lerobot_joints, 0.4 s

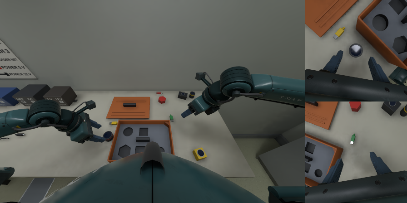R joints 90 61 -90 134 -103 73 41, 388 -165 150, 30 22 -93, 56 -83 -2, 69. L joints 56 82 -73 138 -104 61 -2, 326 235 75, 19 -31 -93, -85 -53 0, 66. Torso joints 367. Base. Head 0 46. Camera 110 0 496, 70 0 -72, 0 -100 0
{"right_j1.pos": 90.2, "right_j2.pos": 61.1, "right_j3.pos": -90.0, "right_j4.pos": 133.6, "right_j5.pos": -102.9, "right_j6.pos": 72.8, "right_j7.pos": 40.6, "right_grip.pos": 63, "left_j1.pos": 56.0, "left_j2.pos": 82.3, "left_j3.pos": -72.7, "left_j4.pos": 138.0, "left_j5.pos": -104.5, "left_j6.pos": 61.1, "left_j7.pos": -2.5, "left_grip.pos": 60, "t1.pos": 367.2, "forward.pos": 0.0, "left.pos": 0.0, "turn_left.pos": 0.0, "pan.pos": -0.1, "tilt.pos": 45.9}

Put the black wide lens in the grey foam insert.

{"right_j1.pos": 89.7, "right_j2.pos": 73.0, "right_j3.pos": -87.1, "right_j4.pos": 125.3, "right_j5.pos": -91.9, "right_j6.pos": 68.2, "right_j7.pos": 7.1, "right_grip.pos": 63, "left_j1.pos": 56.2, "left_j2.pos": 82.0, "left_j3.pos": -72.6, "left_j4.pos": 137.6, "left_j5.pos": -103.8, "left_j6.pos": 61.6, "left_j7.pos": -2.7, "left_grip.pos": 60, "t1.pos": 367.2, "forward.pos": 0.0, "left.pos": 0.0, "turn_left.pos": 0.0, "pan.pos": 0.0, "tilt.pos": 45.7}
